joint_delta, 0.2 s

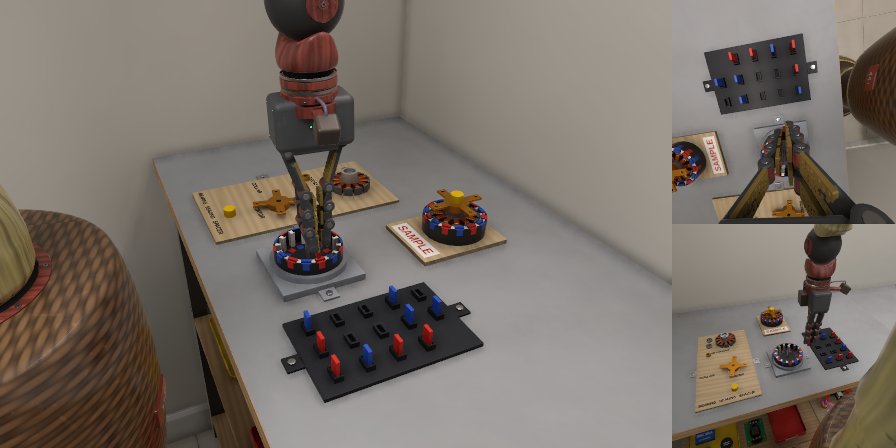R joints -19 0 34 119 -2 27 -77, 403 121 101, 2 -2 -100, -99 -14 -2, 4. Torso joints 261. Camera 335 -479 471, 13 85 -51, 99 -16 -1

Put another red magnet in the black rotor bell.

R422486505518520491595496
